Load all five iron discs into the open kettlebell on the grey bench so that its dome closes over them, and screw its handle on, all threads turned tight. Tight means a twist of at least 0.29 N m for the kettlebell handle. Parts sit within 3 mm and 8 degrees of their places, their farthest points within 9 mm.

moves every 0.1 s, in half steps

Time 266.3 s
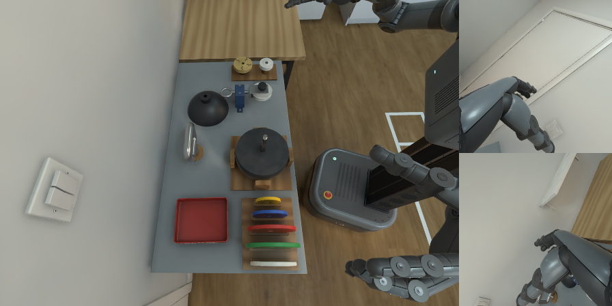C565 R546593404426492433433520571096t517487622i529606624m506607625r482607621e654651457 L533559259405499532532502595096t517513622i529394624m506393625r482393621e622632229

hold
B500500505
B500500517
B500500534
R499500497 L502500497 B500500550
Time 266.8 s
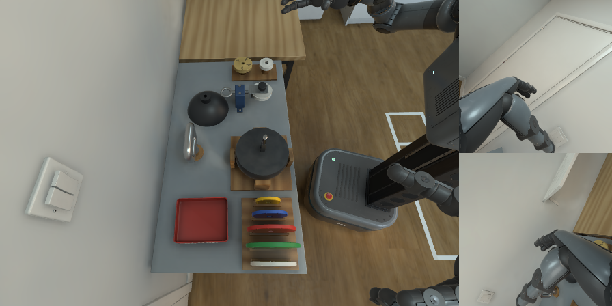C565 R544593399430492429429520568096t517487622i529606623m506607625r482607621e648651456 L537559253404499527527502596096t517513622i529394624m506393625r482393621e627632227

R498500495 B500500562
L503500495 B500500568
R501498498 B500500569
B500500566
B500500560
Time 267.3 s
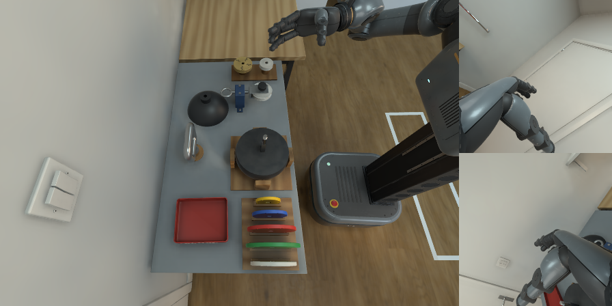C565 R533593362451492413414520547096t517487622i529606623m506607625r482607621e621651447 L567559220400499501501502600096t517513622i529394623m506393625r482393621e657632220

B500500550
L499500502 B500500535
B500500518
R500500504 L497500505
R499502506
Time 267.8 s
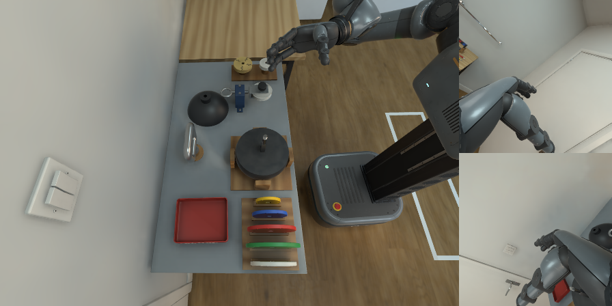C565 R532593350459492409410520539096t517487622i529606623m506607625r482607621e609651441 L578559211400499492492502600096t517513622i529394623m506393625r482393621e671632220

hold
hold
hold
hold
hold
R498504503494502494500 L495508504499502497500t500498501i500502501m500503500r500503500
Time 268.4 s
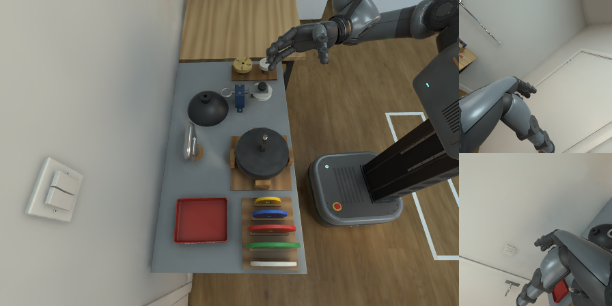C565 R532593350459492409410520539096t517487622i529606623m506607625r482607621e610651441 L578559212400499492492502600096t517513622i529394623m506393625r482393621e671632220

R495512509488502489500 L491518508499504497500t500492502i499508501m500508500r501508500
R489522515478504478500 L482534515498506495500t500489501i499511501m500512500r501512500
R485530522469506469500 L474548522499510490500t500489501i499512500m500512500r501512500
R482536527460510461500 L466560527498512487500t500488500i499511500m500512500r501512500
R480540528454512455500 L463568529498514487500t500488500i499512500m500512500r501512500
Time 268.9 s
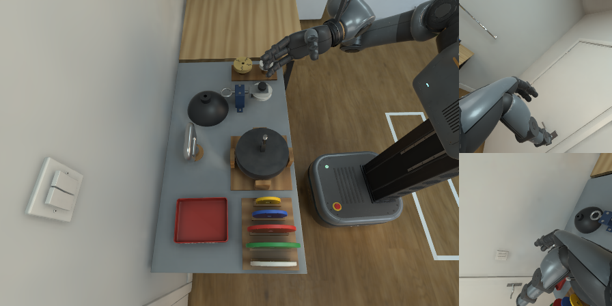C565 R529600355451482414420549535096t517487622i529606623m506607625r482607621e613657437 L572570217400506499499504600074t517499624i528409625m506408625r483408621e673636222

R480542528452512455500 L462572531499514486500t500488500i499512500m500512500r501512500
R481542529452514455500 L461572533499514486500t500489500i499512500m500512500r501512500
R481542529452516455500 L460570535496514486500t500489500i499512500m500512500r501512500
R481542529454516455500e507528456 L461572533496512486500t500490500i499512500m500512500r501512500
R481540526454516455500 L462572534496510486500t500491500i500505500m500505500r500505500
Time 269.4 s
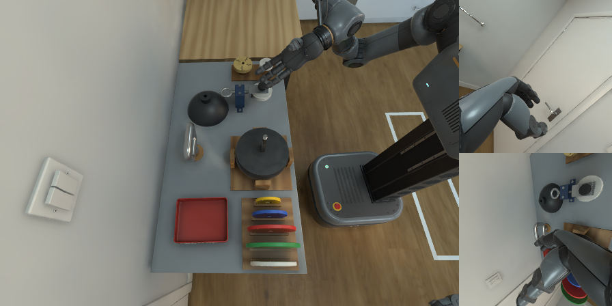C565 R523611363431473433455588511096t517487622i529606623m506607625r482607621e617666426 L561590226402518511513505599038t517482624i526428625m506427625r485427621e676639224

R481540526452518455500 L462572534497510485500t500492500i500505500m500505500r500505500
R482540527454520455500 L462570534496510486500t500498499i500503499
R482538527454520455500 L461570536496508486500t501487497i499511498m500507499
R481536529454522455500 L461570536496504486500t500499500i500501500m500501500
R481536526453522457500e491508456 L461570536496502486500t501489498i500505499m500502499
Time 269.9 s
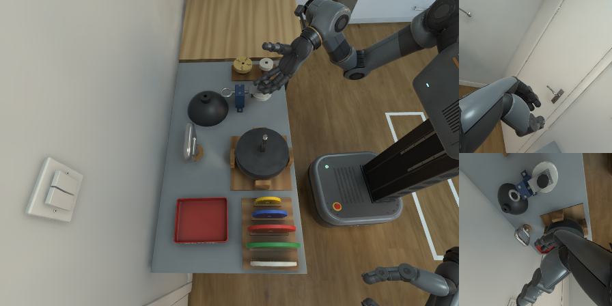C565 R517622372411483458494596473096t517487622i529606623m506607625r482607621e616670416 L550610236407531518521506598018t518470622i525437624m506434624r486432621e674636222

R482536524455524458500e490502473 L462570538495500488500t499504501i500495501m500499500
R482536524456524456500e487494495 L465570538495494488500
R482534527458524460500e488494493 L468564540495488488500
R483530525461524464500e488492500 L470558545497484489500e418440474
R485526519464522466500e487492506 L472550542497480489500e402400470
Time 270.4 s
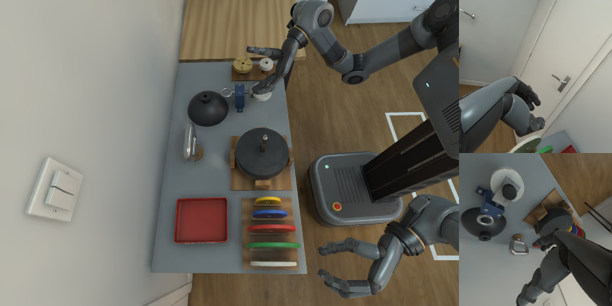C565 R512632379402508481518574436096t517487622i529606623m506607625r482607621e613669412 L540628247410541511515507599024t517474623i525432625m506433624r486432621e658629217

R486524520468520468500 L476542530496476486500e393414485
R486524520470518472500 L478538527498474483500e392450503
R485524519468520468500e488492500 L477536528502474480500e394490520
R483530522462526462500e486490508 L472532533502478476500e399522532
R481532526458530460500 L473526531503488474500e421522533
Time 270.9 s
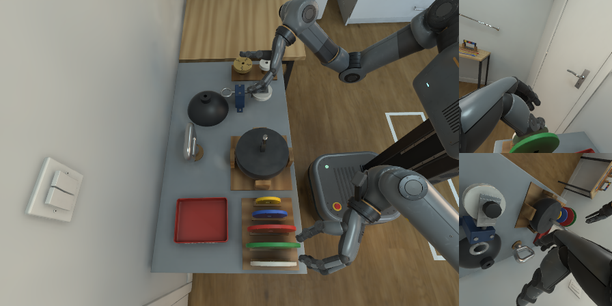C565 R507641385407536494522542412096t517487622i529606623m506607625r482607621e610667412 L534639255417555490494508600025t517474623i525432625m506433624r486432621e630620219

R480532528456530459500e486490501 L478516522503496479500e454506520
R482530524460528461500e487488511 L490508510502500488500
R484526523466526467500 L498502503
R487520518474520474500 L500500500501502498500
R491512511482512483500
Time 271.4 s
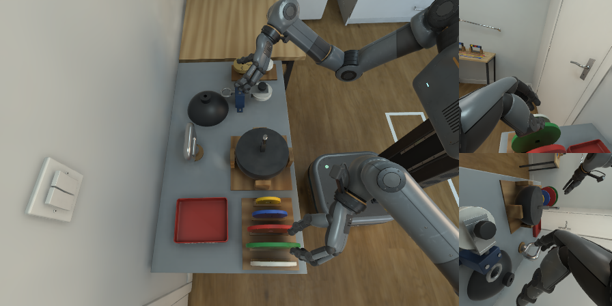C565 R503649391423564498506504400096t517487622i529606623m506607625r482607621e606665411 L531642258424564490493507600025t517474623i525432625m506433624r486432621e623621222

R497506505491506492500
hold
R502502501500502500500 L502498501
R500500500
hold
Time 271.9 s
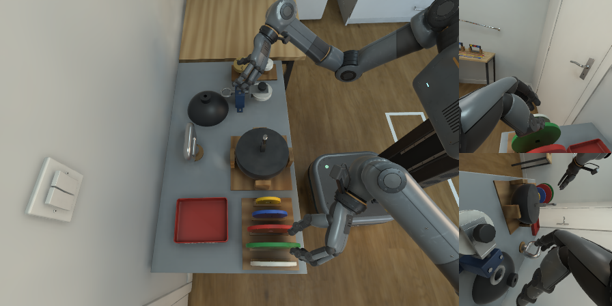C565 R503650392426567498503500400096t517487622i529606623m506607625r482607621e606665411 L531642258424564490493507600025t517474623i525432625m506433624r486432621e624621222

L498502499
L497508498e498492499
L494518499e496488500
L488526498e492488502
L486532497e488484505
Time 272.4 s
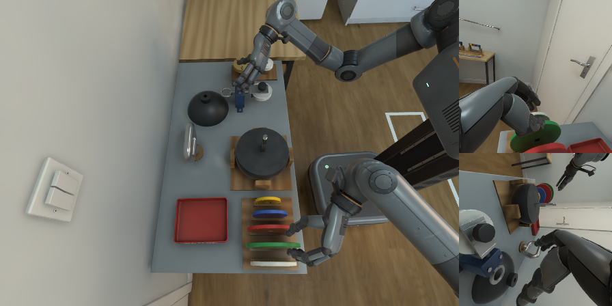C565 R503650392425567498503500400096t517487622i529606623m506607625r482607621e606665411 L529646258424564490493507600025t517474623i525432625m506433624r486432621e623619222

L484534496e488488505
L483534497500500500500e484490507
L485534498e484492507
L487532499e487494506
L487528499e483490509
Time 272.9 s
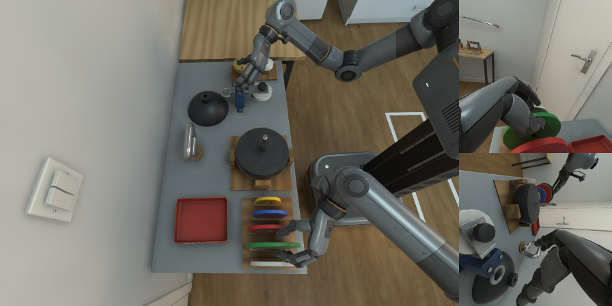C565 R502650392426567498503500400096t517487622i529606623m506607625r482607621e606665411 L525654257424564490493507600025t517474623i525432625m506433624r486432621e619616223

L491522500500500500500e488490505
L494514499e491492504
L497506501e493494505
L500502500
hold
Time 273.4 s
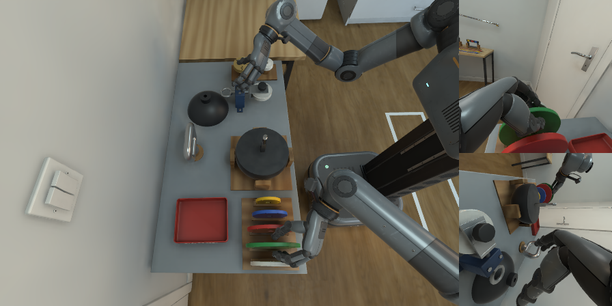C565 R502650392425567498503500400096t517487622i529606623m506607625r482607621e606665411 L523659257424564490493507600025t517474623i525432625m506433624r486432621e617614224

hold
Lr500501500
Lt500495500i500505500m500504500r500505500
hold
Li500505500m500504500r500505500
Lt500497500i500505500m500504500r500505500
Lt500497500i500505500m500504500r500505500
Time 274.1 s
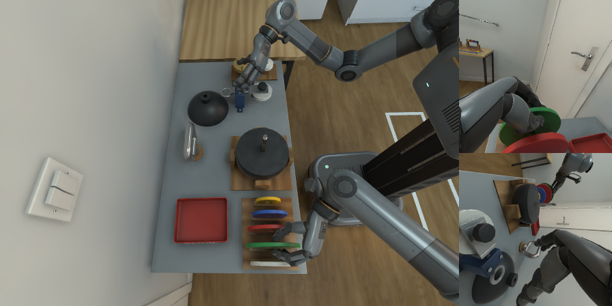C565 R502650392426567498503500400096t517487622i529606623m506607625r482607621e606665411 L523659257424564490493507600015t517469623i525438625m506438624r486438621e617614224

Lt500497500i500505500m500504500r500505500
Lt500497500i499505500m500504500r500506500
Lt500502500i500505500m500504500r500505500
Lt500502500i499506500m500504500r500500499
Li500501499m500505500
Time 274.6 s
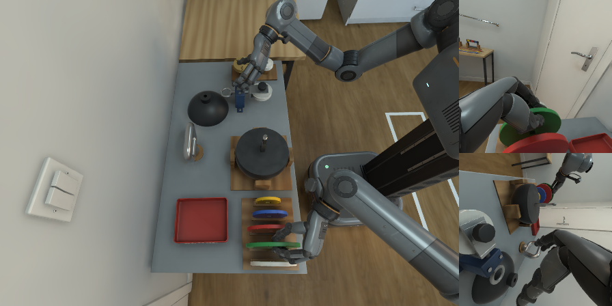C565 R503650392425567498503500400096t517487622i529606623m506607625r482607621e606665411 L523659257424564490493507600009t517469624i524445625m506444624r487444621e617614224

Lm500505500
Lt501491498i500506498m500501499r500501500
Lt502477492i499514495m500504497
Lt504466485i498521492m500508495r500503499
L500496500t505465483i498522489m500510494r500504498
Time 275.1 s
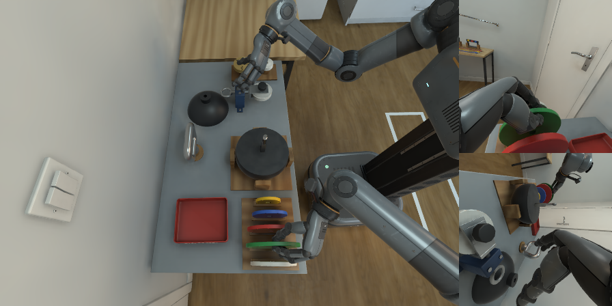C565 R502650392426567498503500400096t517487622i529606623m506607625r482607621e606665411 L523659257424564490493507600004t516467623i524447625m506445624r487444621e617614224

L500490500i498523489m500511495r500504498e498488499
L500474500t506466484e496472500
L499452502e498468499
L501422503r500503499e503462495
R505498503 L507398504
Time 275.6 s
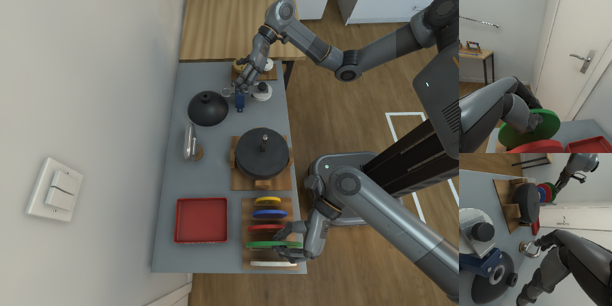C565 R502650392426567498503500400096t517487622i529606623m506607625r482607621e606664411 L522651257424564490493507600004t514467623i524448625m506446624r487444620e617608223

L510386503
L505380503t508464483
L504392505506500501500
L503406511513502501500
L503432520525504500500
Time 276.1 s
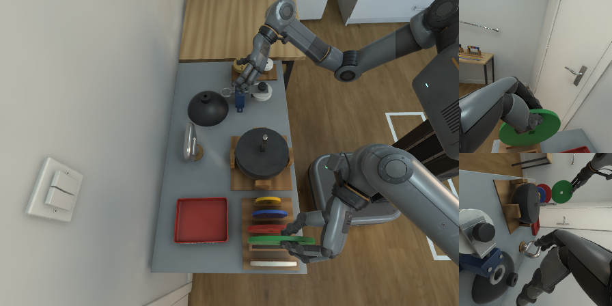C565 R502650392426567498503500400096t517487622i529606623m506607625r482607621e605665411 L523624258424565493493503600004t514467623i524448625m506446625r487444620e618598223

L500458528537506500500t509464483m500510494
L499482534548506500500
L498498540558508499500
L499508543563510499500
L499508543563510499500t511464483
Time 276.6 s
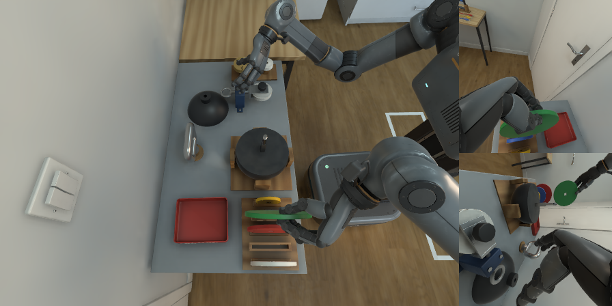C565 R502651392426567498503500400096t517487622i529606623m506607625r482607621e605665411 L521621268426561528499458591004t514468623i524449625m506445624r486442621e621599221

L500510544563508499500
L498510545565508498500
L497512546565510498500
L498512547565510498500
L498514547565510498500
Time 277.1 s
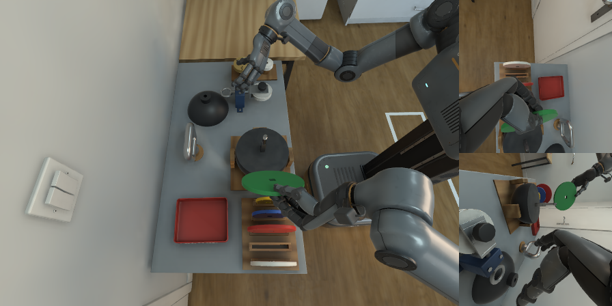C565 R502651392426567498503500400096t517487622i529606623m506607625r482607621e605665411 L520625281430536562503415553005t514468623i524449625m506444625r486441621e626608219

L498514547567510499500
L497514549567510499500
L497514549567508499500
L495514550567508499500t512463482m500514493
L496518551565508498500
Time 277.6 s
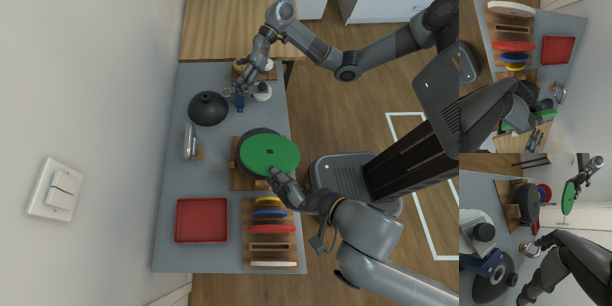C565 R502650392426567498503500400096t517487622i529606623m506607625r482607621e605665411 L518629295436495577504400497006t514468623i524449625m506443625r486440621e628627222

L497524554557508498500
L497530558545506498500
L499534559531504499500
L498536556518502501500
L499530546512500500500
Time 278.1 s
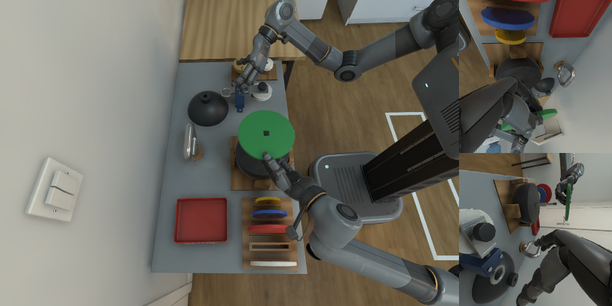C565 R502651392426567498503500400096t517487622i529606623m506607625r482607621e605665411 L517638309440471575502406466006t515468623i524449625m506443625r486440621e626646231

L501518531t512463482
L503504515
L503496506
hold
hold
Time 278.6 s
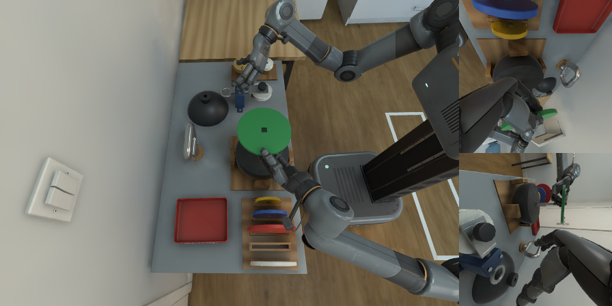C565 R502651392426567498503500400096t517487622i529606623m506607625r482607621e605665411 L517641314440471574502406465006t515468623i524449625m506443625r486440621e625648233

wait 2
L503492502t513463482r500507497
L505490503507500499500
L505490503509500500500
L503490502
L502492501507500499500
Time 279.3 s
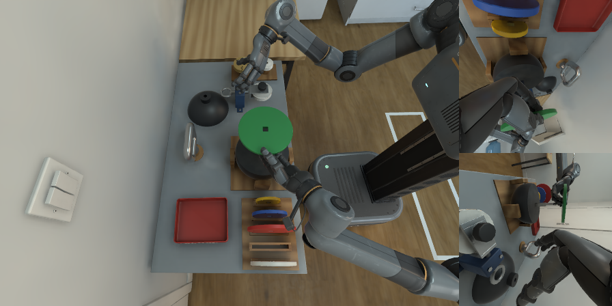C565 R502651392426567498503500400096t517487622i529606623m506607625r482607621e605665411 L517641314440469574502407463006t516468623i524449625m506443625r486441621e626648234

L502492501
hold
L504494500e502506504
L504498500505498498500e505504503
L507504499504496498500e508504502
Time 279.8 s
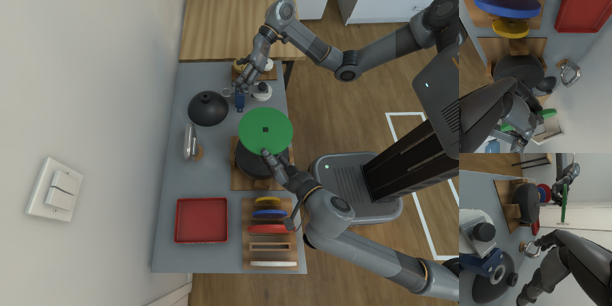C565 R502650392426567498503500400096t517487622i529606623m506607625r482607621e606665411 L517642314439470573502407463006t516468623i524449625m506443625r486441621e626648233

L508508498503496499500e510506499
L508512498503498499500e511510501
L505516498504498498500e509512505
L504520500504498498500e508512507
L503522502501500498500e503508506
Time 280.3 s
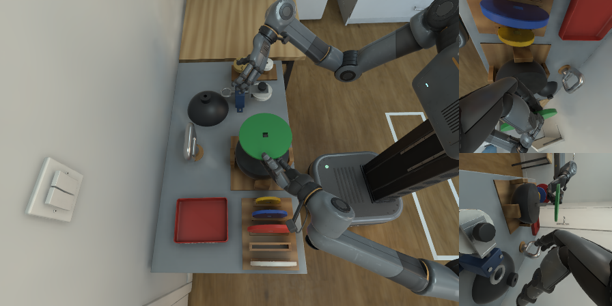C565 R502651392426567498503500400096t517487622i529606623m506607625r482607621e606665411 L518648313437472572502406465006t516468623i524449625m506443625r486441621e629649233

L503518502494502494500e493492496
L502514501485502489500e482472487
L502510501477500484500e470456483
L502506501470500483500e464448486
L504504500469502482500
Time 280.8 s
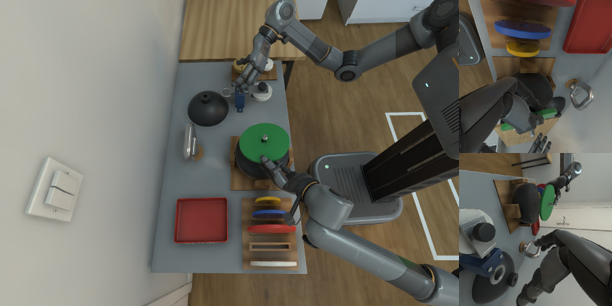C565 R502650392426567498503500400096t517487622i529606623m506607625r482607621e606665411 L518654313436498577490401489006t516468623i524449625m506443625r486440621e623640229

L504504500470502480500
L503508499470502480500
L503510499470502480500
L502512501467502481500t510464483i498522488m500511494r500503499
L502512501465502480500
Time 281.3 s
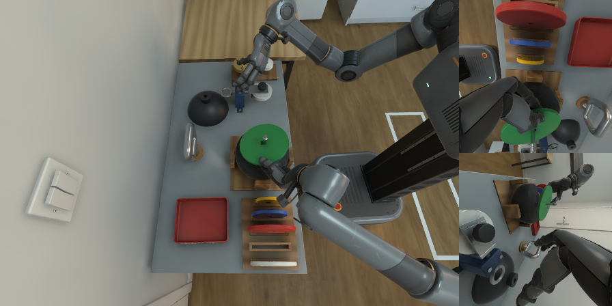C565 R503650392425567498503500400096t517487622i529606623m506607625r482607621e606665411 L519657313439532573474406520004t520466623i524446625m506445624r487444620e612627230

L501514503465502480500t507466484i498525487m500511494
L498516503467502481500
R499500502 L498516503475502483500t505469485i498527486
L499512502484502488500
L499512502491500492500t503470486i498529484m500512493
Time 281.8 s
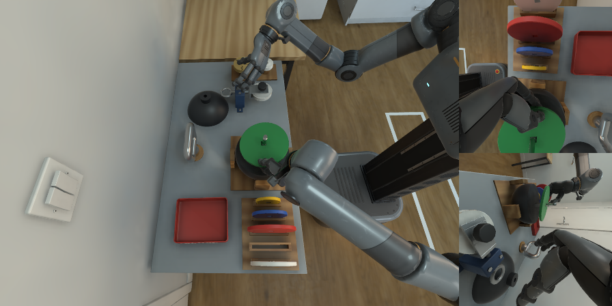C565 R503650392425567498503500400096t517487622i529606623m506607625r482607621e606665411 L519659313445554564464416540003t522464622i524444626m506445625r487444620e602621237

L500512500494500494500
L500512500
Lt502471487i498530485m500513493r500503499
R500500500 L500516500493500496500t502476490i498524489m500511494
Lt501489497i499511496m500505498r500502500
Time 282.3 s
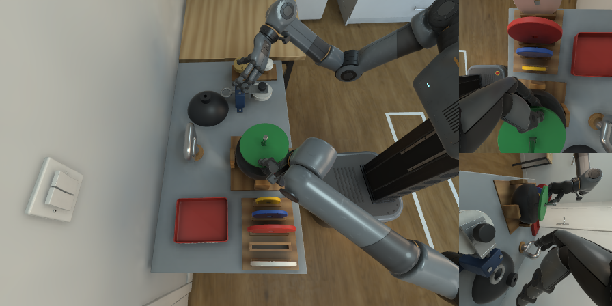C565 R503650392425567498503500400096t517487622i529606623m506607625r482607621e606665411 L519660313445555563464417542004t521464622i524443626m506444625r487443620e601620237

Lt500501500i500501500m500500499r500499500
Li500499500m500499500
Lt500502500m500499500r500498499
Li500498499m500499499r500499499
Lt500504500i500495499m500496499r500497499
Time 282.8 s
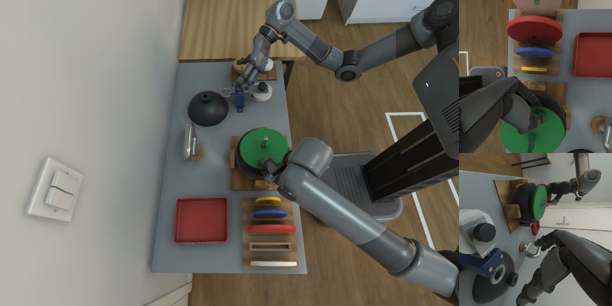C565 R502650392426567498503500400096t517487622i529606623m506607625r482607621e606665411 L518662313446557562463418543010t521467622i525440626m506440626r486438621e600620238

Lt498507501i501490499m500493499r499495500
Lt497506501i501492498m500494499r500495500
Lt497502501m500496499r500497500
Li500501499r500499499
L503494499t499499500i500503500m500502498r500503499
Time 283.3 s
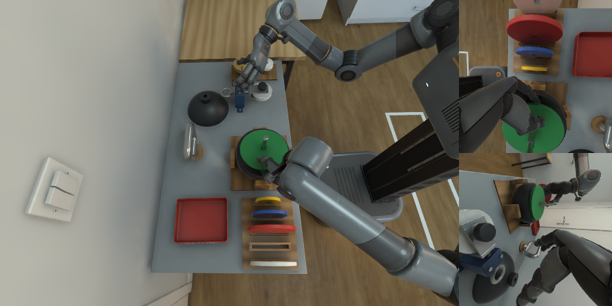C565 R502650392426567498503500400096t517487622i529606623m506607625r482607621e606665411 L518662313446557562463418543025t518472624i526431624m506431625r485428622e600621238

L504492498i500504500m500503498r500505498
L503490495i500505500m500504498
L503490490m500505499r501507498
L506492485i500504500m500506499r501508498
L507492479i500504500m500506499
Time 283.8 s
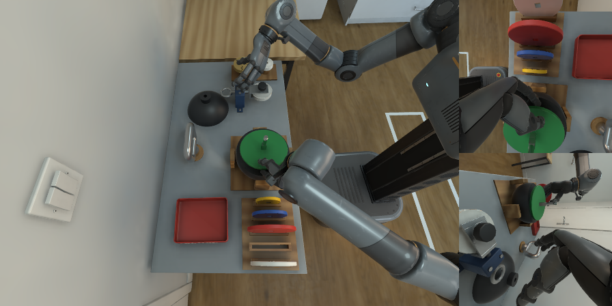C565 R502650392426567498503500400096t517487622i529606623m506607625r482607621e606665411 L519661312446557562463418543022t517471623i525434625m506432625r485429621e601620237

L508492477500500500500i500504500m500506499r501508498
L509492475498500499500i500501500r501508498e514504487
L511488469492502502500i500498500m500506498r501508498e512494486
L511484465484502505500m500503499r501509498
L512480459469504510500m500499501r500504499
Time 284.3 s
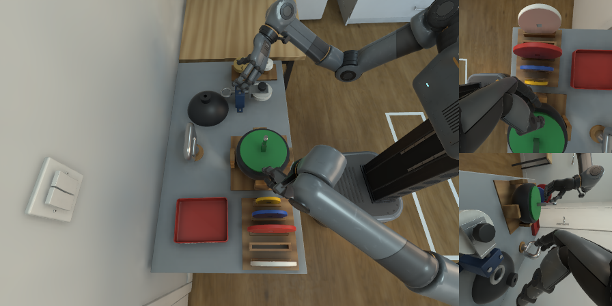C565 R503650392425567498503500400096t517487622i529606623m506607625r482607621e606665411 L521658302445561557466421551018t517471623i525436625m506438623r486438619e605618233

R500500500 L513480452456506512500m500497501r500499501
L514476446447506516500r500497502
R500500500 L515476442442508518500
L516478440439508518500
L516480440438508520500r500499500
